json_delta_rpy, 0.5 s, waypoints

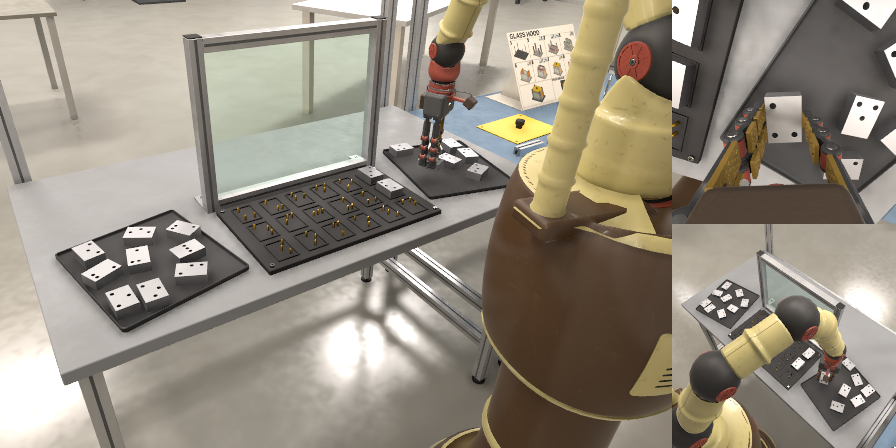R 592 29 69, 0 0 -100, 66 -75 0, 41. Base. Camera -526 680 648, 80 -28 -54, -31 -95 4

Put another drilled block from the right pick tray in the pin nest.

{"arm": {"position": {"x": -22.5, "y": 146.2, "z": 18.1}, "rotation": {"roll": 0.0, "pitch": -0.1, "yaw": -7.6}, "grip": 0.24}, "base": {"forward": 0.2, "left": 0.0, "turn_left": 0.0}}
